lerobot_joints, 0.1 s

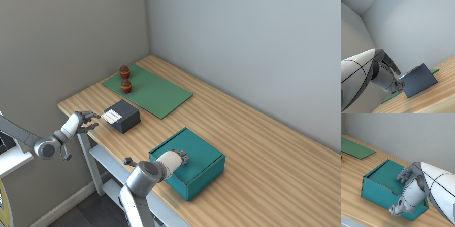R joints 34 28 -71 102 -8 -57 88, 588 26 103, 20 29 -94, 96 16 25, 79, tips 11 3 134, 25 98 136, 7 98 135, -12 99 131. L joints -3 57 -55 84 -89 -71 151, 486 434 76, 86 18 -47, -46 -10 -88, 9, tips 16 -33 134, 17 -69 136, 7 -47 80, -11 -43 71. Torso joints 900. Base. Camera 244 -537 966, 40 62 -67, 82 -57 -3
{"right_j1.pos": 34.1, "right_j2.pos": 28.5, "right_j3.pos": -71.4, "right_j4.pos": 102.5, "right_j5.pos": -8.3, "right_j6.pos": -56.7, "right_j7.pos": 87.6, "right_grip.pos": 76, "right_thumb_x.pos": 10.9, "right_thumb_y.pos": 3.3, "right_thumb_z.pos": 133.5, "right_index_x.pos": 24.9, "right_index_y.pos": 98.4, "right_index_z.pos": 135.5, "right_middle_x.pos": 6.6, "right_middle_y.pos": 98.5, "right_middle_z.pos": 135.0, "right_ring_x.pos": -11.8, "right_ring_y.pos": 98.8, "right_ring_z.pos": 131.0, "left_j1.pos": -2.6, "left_j2.pos": 56.7, "left_j3.pos": -55.4, "left_j4.pos": 83.7, "left_j5.pos": -89.0, "left_j6.pos": -70.9, "left_j7.pos": 151.4, "left_grip.pos": 9, "left_thumb_x.pos": 15.6, "left_thumb_y.pos": -32.8, "left_thumb_z.pos": 134.0, "left_index_x.pos": 16.6, "left_index_y.pos": -68.8, "left_index_z.pos": 135.7, "left_middle_x.pos": 7.1, "left_middle_y.pos": -47.3, "left_middle_z.pos": 79.9, "left_ring_x.pos": -11.1, "left_ring_y.pos": -43.3, "left_ring_z.pos": 71.2, "t1.pos": 899.8, "forward.pos": 0.0, "left.pos": 0.0, "turn_left.pos": 0.0}

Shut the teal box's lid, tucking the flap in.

{"right_j1.pos": 34.8, "right_j2.pos": 28.8, "right_j3.pos": -71.1, "right_j4.pos": 103.7, "right_j5.pos": -7.1, "right_j6.pos": -57.9, "right_j7.pos": 87.1, "right_grip.pos": 74, "right_thumb_x.pos": 11.5, "right_thumb_y.pos": 4.9, "right_thumb_z.pos": 133.6, "right_index_x.pos": 24.9, "right_index_y.pos": 98.0, "right_index_z.pos": 135.5, "right_middle_x.pos": 6.5, "right_middle_y.pos": 95.2, "right_middle_z.pos": 135.5, "right_ring_x.pos": -11.8, "right_ring_y.pos": 97.2, "right_ring_z.pos": 131.0, "left_j1.pos": -1.8, "left_j2.pos": 56.5, "left_j3.pos": -55.2, "left_j4.pos": 82.9, "left_j5.pos": -88.7, "left_j6.pos": -70.2, "left_j7.pos": 151.6, "left_grip.pos": 9, "left_thumb_x.pos": 16.1, "left_thumb_y.pos": -32.5, "left_thumb_z.pos": 134.0, "left_index_x.pos": 16.5, "left_index_y.pos": -68.8, "left_index_z.pos": 135.7, "left_middle_x.pos": 7.1, "left_middle_y.pos": -47.4, "left_middle_z.pos": 80.0, "left_ring_x.pos": -11.1, "left_ring_y.pos": -43.3, "left_ring_z.pos": 71.0, "t1.pos": 899.8, "forward.pos": -0.1, "left.pos": -0.1, "turn_left.pos": 0.0}
